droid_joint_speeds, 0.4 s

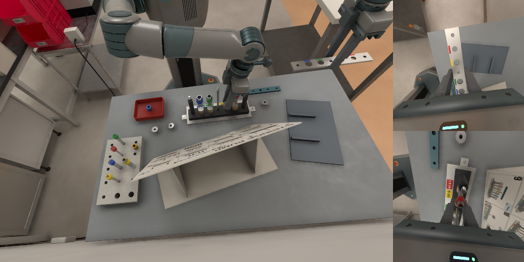R joints 105 3 -104 80 -73 91 -2, 607 30 67, -5 -19 -98, 97 -25 0, 23. L joints 110 44 -92 78 101 -105 -70, 671 359 206, -1 0 -100, 97 -25 -1, 36. Torso joints 574. Camera 992 -162 659, -47 6 -88, 32 94 -10

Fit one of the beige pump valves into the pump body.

[-0.01, 0.00, 0.00, 0.00, -0.01, -0.01, 0.00, 1.00, 0.00, 0.00, 0.00, 0.00, 0.00, 0.00, 0.00, 1.00, 0.000]
